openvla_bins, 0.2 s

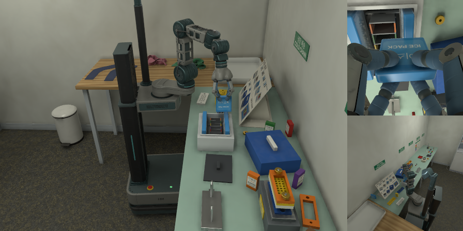R 263 -96 1519, 11 95 28, 58 16 -80, 31, tips 0 -25 156, 26 0 156, 0 25 156, -25 0 156. Base. Camera 1789, -5 -85 -52

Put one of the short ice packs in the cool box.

113 148 96 129 125 129 26 128 128 128 128 128 128 128 128 128 128 128 128 128 128 128
